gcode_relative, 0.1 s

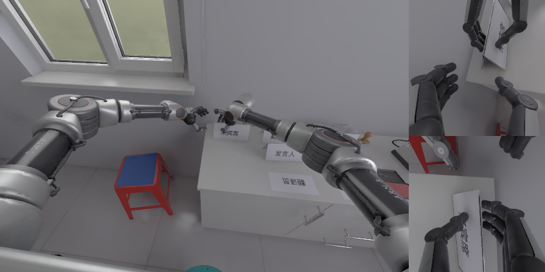R 789 -17 77, 36 33 -87, 92 2 39, 23, tips 0 -25 145, 23 16 146, 0 16 146, -23 16 146. L 790 90 95, 46 -64 -62, -86 -16 -48, 71, tips 0 44 146, 23 -46 147, 0 -44 147, -23 -44 147. Base. Camera 130 10 647, 70 8 -71, 12 -99 0

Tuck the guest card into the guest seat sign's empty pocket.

T1 G91 G1 X-3.4 Y-0.3 Z0.2 A0.0 B0.0 C0.0 S7.5
T2 G91 G1 X-0.4 Y3.4 Z15.0 A0.0 B0.0 C0.0 S98.4
T2 M100 (thumb) 0.0 1.5 -0.4
T2 M100 (index) 0.0 -1.4 0.1
T2 M100 (middle) 0.0 -1.2 0.1
T2 M100 (ring) 0.0 -1.2 0.1
